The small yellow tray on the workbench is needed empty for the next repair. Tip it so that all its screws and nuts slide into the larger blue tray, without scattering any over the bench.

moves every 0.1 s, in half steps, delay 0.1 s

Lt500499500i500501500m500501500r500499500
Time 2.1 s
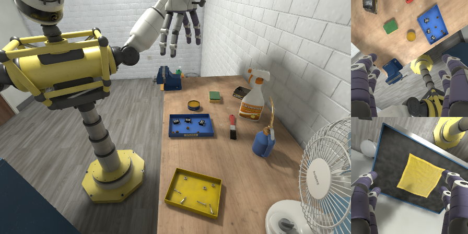C538 R221564307500600500589500545202t529383735i529616735m471616735r471384735e172500412 L506556472500600500442500418202t529617735i529383734m471383734r471617734e500502586

L499502491t500496501i500506502m500506502r500494502
L501506478497502499500t500486504i500521506m500521506r500479506
L502512454497506499500t500495502i500508503m500508503r500492503
L501518431494508499500t500487504i500520505m500520505r500480505
L501522412491510496500t500502499i500498499m500498499r500502499
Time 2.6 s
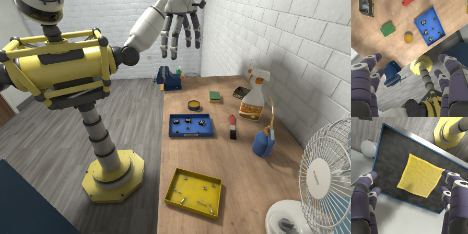C538 R221563307500600500589500545202t529383735i529616735m471616735r471384735e172500412 L506558463501600498439499420183t529606738i529398739m471398739r471602739e501499579

L502524405488514496500t500492501i500512502m500512502r500488502
L502524405486516497500t500504497i500493497m500493497r500507497
L502526405483518496500t500508497i500486495m500486495r500514495
L502526402481520496500
L502526402478522495500
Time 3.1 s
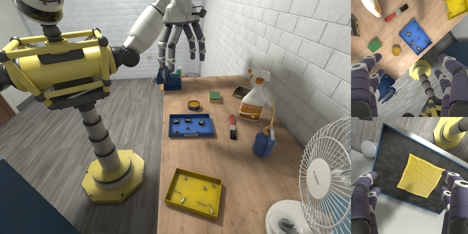C538 R221564307499600500589500545202t529383735i529616735m471616735r471384735e172500412 L507565436503599489427495431195t529611735i529391736m471391736r471609736e505495563

L502528405478522495500
L503530406478522495500
L503530406476524496500
L503530406475524494500
L504530408475524494500
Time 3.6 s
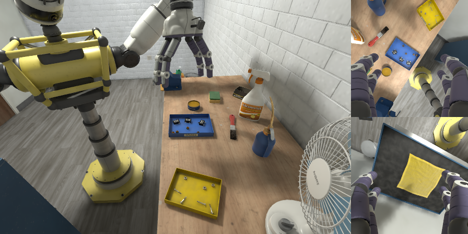C538 R221564307500600500589500545202t529383735i529616735m471616735r471384735e172500412 L507574410503596473414489450199t529613735i529388735m471388735r471612735e511497550

L504532408475526494500
L503532411475526494500
L505534410473526495500
L504534412473526495500
L505536414475526494500
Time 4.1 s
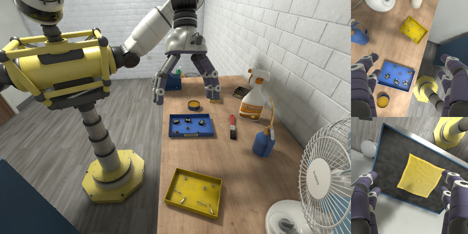C538 R221564307500600500589500545202t529383735i529616735m471616735r471384735e172500412 L508583384499590456404487476199t529612735i529388735m471388735r471612735e519504539

L504538412475528494500
L504540415475526494500
L506542416475526494500
L506544419475526494500
L506548416473526495500
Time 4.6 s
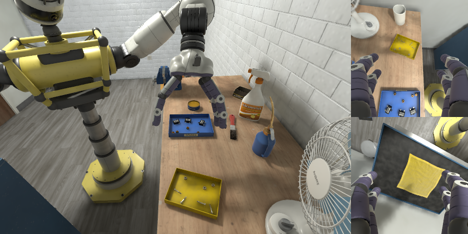C538 R221564307500600500589500545202t529383735i529616735m471616735r471384735e172500412 L508594360490581442401491504199t529612735i529388735m471388735r471612735e528515526

L506550416476526496500
L506556416478524495500
L505562417478522495500
L506566423479518497500
L508568429483512499500
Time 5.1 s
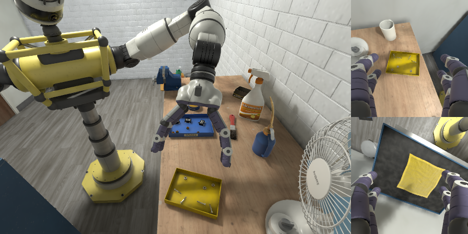C538 R221564307500600500589500545202t529383735i529616735m471616735r471384735e172500412 L508609337479571433404498528199t529612735i529388735m471388735r471612735e535531510

L505566440487508499500
L504558453
L503542470494500499500
L501528483
L500514493
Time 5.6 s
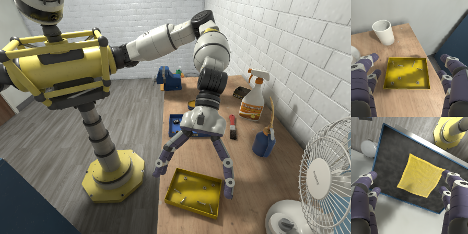C538 R221564307500600500589500545202t529383735i529616735m471616735r471384735e172500412 L509622326476567430405500532199t529612735i529388735m471388735r471612735e537540499

L501504497
hold
hold
Lt500498500i500501500m500501500r500499500
L500502500t500494500i500505500m500505500r500495500
L501506497
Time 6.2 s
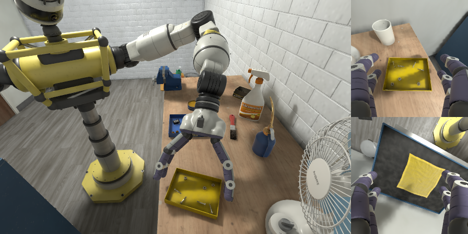C538 R221564307500600500589500545202t529383735i529616735m471616735r471384735e172500412 L509623325477567430405500532195t529610735i529390735m471390735r471610735e537540499

L501510494i500504500m500504500r500496500
L502512492t500498501i500506502m500506502r500495502
L503510493t500501500i500501500m500501500r500499500
L503508493t500497501i500508502m500508502r500492502
L502508496t500500499i500498499m500498499r500501499
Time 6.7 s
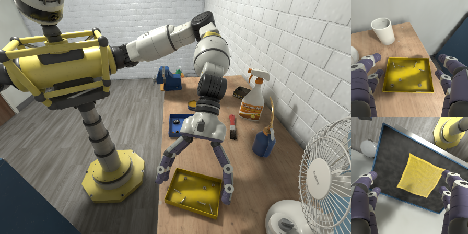C538 R221564307500600500589500545202t529383735i529616735m471616735r471384735e172500412 L509626323477567430405500532184t529606735i529396736m471396736r471604736e537542497

L501510497t500494501i500508502m500508502r500493502
L500512500t500501499i500496498m500496498r500504498
L500512500
L500512500i500494498m500494498
L500512500
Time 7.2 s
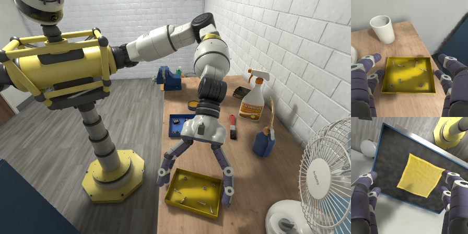C538 R221564307500600500589500545202t529383735i529616735m471616735r471384735e172500412 L510629323477567430405500532185t529605735i529395735m471395735r471605735e537543496

L500512500r500501500
L500510500
L500510500
L500510500
L500512500
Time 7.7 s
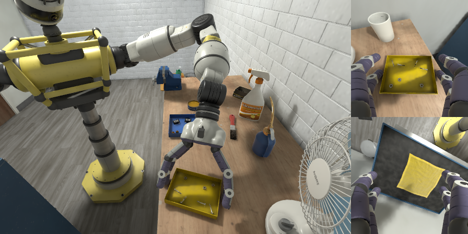C538 R221564307500600500589500545202t529383735i529616735m471616735r471384735e172500412 L510631323476567430405500532186t529606735i529394735m471394735r471606734e537544496

L500500500
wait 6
L500498500
hold
hold
hold
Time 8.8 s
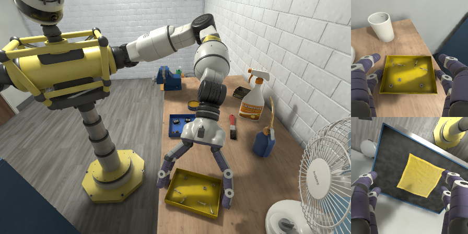C538 R221564307500600500589500545202t529383735i529616735m471616735r471384735e172500412 L510631323477567430405500532186t529606735i529394735m471394734r471606734e537543496

Lt500494500i500506500m500513502r500487502
hold
Lt500494500i500506500m500512502r500488502
Lt500494500i500506500m500512501r500485502
Lt500494500i500506500m500514502r500483503
Lt500495500
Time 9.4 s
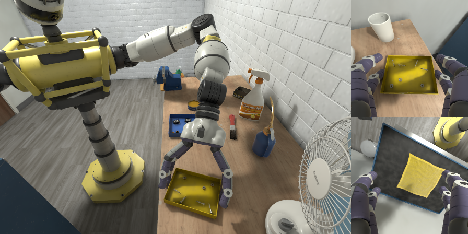C538 R221564307500600500589500545202t529383735i529616735m471616735r471384735e172500412 L509631323476567430405500532168t529596735i529403735m471403736r471597736e537544496

Lt500498500
Lm500514502
hold
hold
L500494500
L500486500
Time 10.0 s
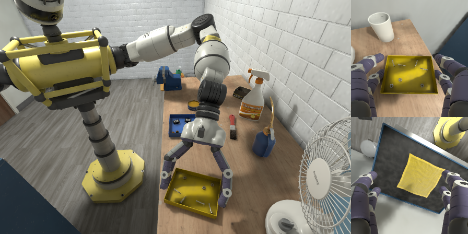C538 R221564307500600500589500545202t529383735i529616735m471616735r471384735e172500412 L510631323476567430405500532162t529593735i529406735m471403736r471597736e537543496

L500470500
L499458506500498500500
L493456526500496500500
L486460549500492500500
L479472572500490500500
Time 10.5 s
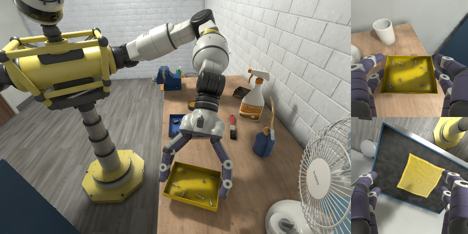C538 R221564307500600500589500545202t529383735i529616735m471616735r471384735e172500412 L508621329479567428404500528162t529593735i529406735m471403736r471597736e536536503

L476486586503490501500
L475496591504488502500e494462577
L472496595506488501500e493468580
L473496600507488503500
L473494597510486505500
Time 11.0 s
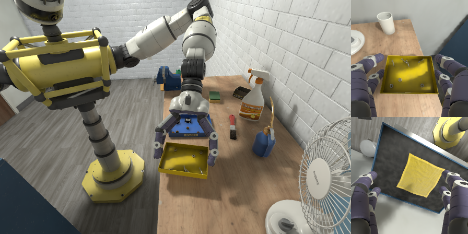C538 R221564307501600500589500545202t529383735i529616735m471616735r471384735e171500412 L502618354487567427401498516162t529593735i529406735m471403736r471597736e532522525

L472492595511486507500
L474492594511486507500
L476492598513484509500
L477490595514484510500
L478488594515484512500
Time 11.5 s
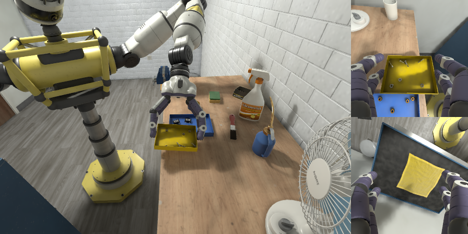C538 R221564307501600500589499545202t529383735i529616735m471616735r471384735e171500412 L495616381493571430401489500162t529593735i529406735m471403736r471597736e526515547

L478488594516484514500
L481486590517482515500
L484484583516482518500
L489484568516484518500
L494488558517484520500
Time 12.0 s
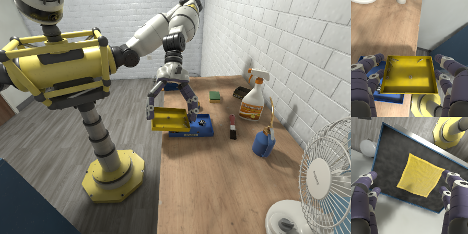C538 R221564307501600500589499545202t529383735i529616735m471616735r471384735e171500412 L490612404493577436405475481162t529593735i529406735m471403736r471597736e524521569

L498488546515486521500
L501490535513488520500
L504490526513488520500
L509490518513488520500
L513490509512488523500
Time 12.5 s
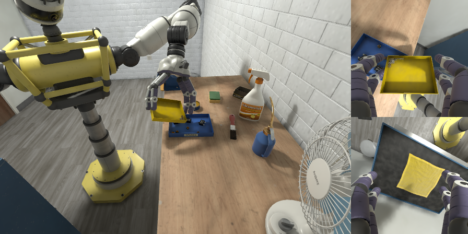C538 R221564307500600500589500545202t529383735i529616735m471616735r471384735e172500412 L490609414485581443415460466162t529593735i529406735m471403736r471597736e525529577

L517492501513486528500
L524494492512486530500
L526494486509486530500
L528494485509488530500
L528494487507488531500
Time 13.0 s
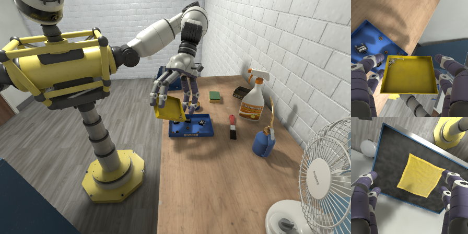C538 R221564307500600500589500545202t529383735i529616735m471616735r471384735e172500412 L495607412469580448434443451162t529593735i529406735m471403736r471597736e529535573

L520498490505492523500
L515498493502494515500
hold
L502498499
hold
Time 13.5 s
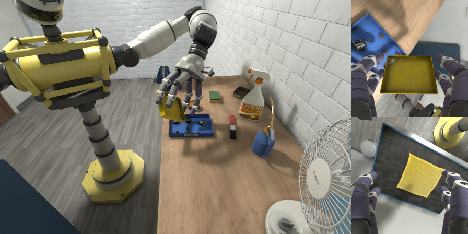C538 R221564307500600500589500545202t529383735i529616735m471616735r471384735e172500412 L498607411461577449445436447162t529593735i529406735m471403735r471596736e532539572

hold
L506500499502494503500
L510498496504488510500
L515498493503480517500
L520500490504474521500
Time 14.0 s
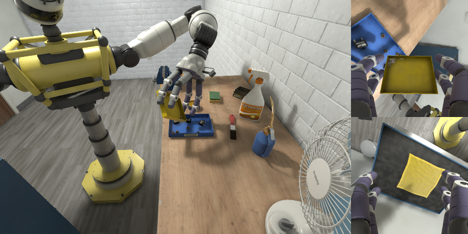C538 R221564307500600500589500545202t529383735i529616735m471616735r471384735e172500412 L500606410461575447454434441162t529593735i529406735m471403735r471596736e531539573

L523502488505474523500
L526504489505472523500
L528504492505474523500
L529506494506474525500
L531508493506474525500
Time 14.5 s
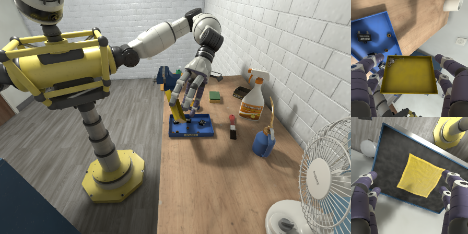C538 R221564307500600500589500545202t529383735i529616735m471616735r471384735e172500412 L507607407459569440487431429162t529593735i529406735m471403735r471596736e532543574

L531510493506476525500
L529510498505478527500e501514506
L531510500505476527500e501518509
L531512500505478527500e504530514
L529512501504480528500e504532514
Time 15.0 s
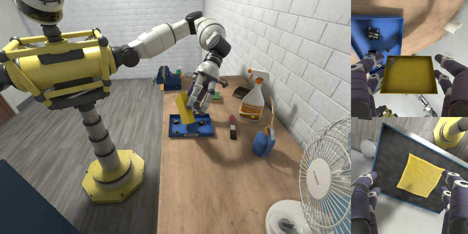C538 R221564307500600500589500545202t529383735i529616735m471616735r471384735e172500412 L515610406456561435521436426162t529593735i529406735m471403735r471596736e533549577

L530514503503480527500e502532518
L528512506501480525500
L524510508500480526500
L524510511497482525500
L520510513496482524500
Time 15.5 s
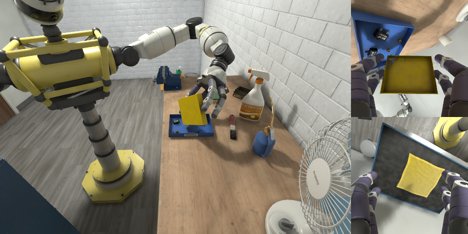C538 R221564307500600500589500545202t529383735i529616735m471616735r471384735e172500412 L523612407454549426550446432162t529593735i529406735m471403735r471596736e532557583

L518508517496480524500
L517504520493478523500
L515504521491478520500
L513504525488476519500
L507504526487476517500
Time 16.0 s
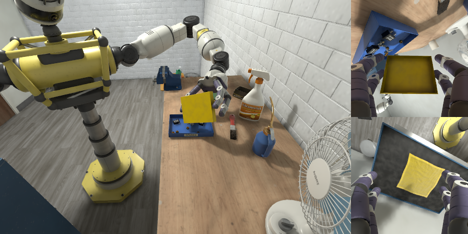C538 R221564307501600500589500545202t529383735i529616735m471616735r471384735e172500413 L527613412462534414574455450162t529593735i529406735m471403735r471596736e526555593

L505502523491482513500
L504502514495490508500
L501500506498496504500
L498500501
hold
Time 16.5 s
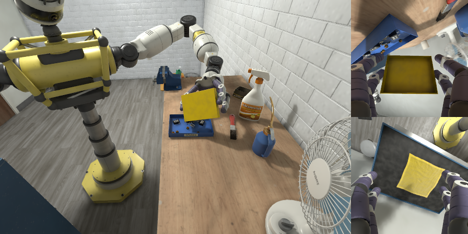C538 R221564307500600500589500545202t529383735i529616735m471616735r471384735e172500412 L528613415469526409581458460162t529593735i529406735m471403735r471596736e522555599

hold
L499498494505506497500
L495494489507510493500
L493492481510516486500e519494469
L491490478513520480500e523496462
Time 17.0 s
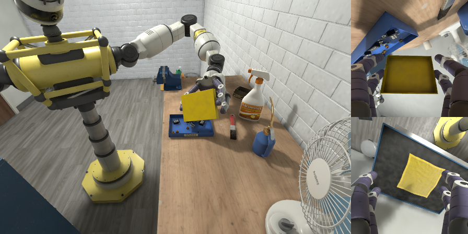C538 R221564307500600500589500545202t529383735i529616735m471616735r471384735e172500412 L527612413464533413575455452162t529593735i529406735m471403735r471596736e525554595

L488488477514520477500
L482486476512518474500
L478482476510518470500
L474476474508516467500
L475472471503514467500e505460464
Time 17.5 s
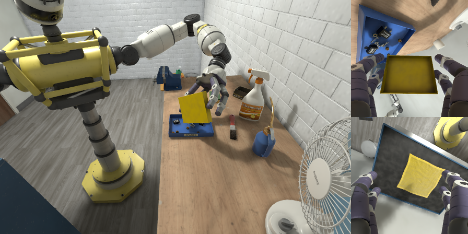C538 R222564307499600500589500545202t529383735i529616735m471616735r471384735e172499412 L522610407460553425552445434162t529593735i529406735m471403735r471596736e530550584

L474470467501514468500e503452460
L474474462500516469500e506460456
L475476457497516469500e504458453
L476480454497516469500
L475482449497516469500
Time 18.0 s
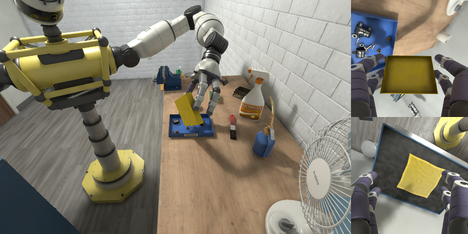C538 R221564307499600500589501545202t529383735i529616735m471616735r471384735e172499412 L516604396467565431522434428162t529593735i529406735m471403735r471596736e530535570

L477484444495518470500
L477488441495520470500
L480492442496522472500
L481494439496522472500
L481496436497524473500
